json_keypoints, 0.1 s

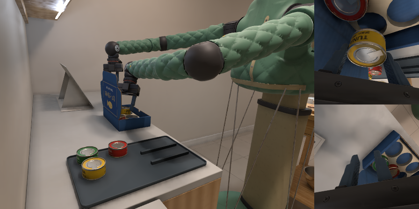R 803 -382 1023, -3 12 -99, -93 35 7, 28. L 778 -103 948, 26 44 -86, -86 51 0, 65. Base. Camera 904 800 1204, -30 -92 -25, -95 30 5
{"right": {"points": [806.3, -396.1, 1142.1, 825.3, -390.5, 1021.3, 780.4, -373.6, 1024.6]}, "left": {"points": [746.6, -156.4, 1050.4, 741.8, -81.8, 947.4, 814.7, -124.9, 947.7]}, "base": [0.0, 0.0, 0.000]}

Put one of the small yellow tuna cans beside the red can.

{"right": {"points": [806.7, -397.4, 1141.1, 825.7, -391.8, 1020.3, 780.8, -374.9, 1023.7]}, "left": {"points": [747.8, -157.6, 1040.8, 747.3, -85.3, 938.0, 811.6, -123.5, 938.0]}}
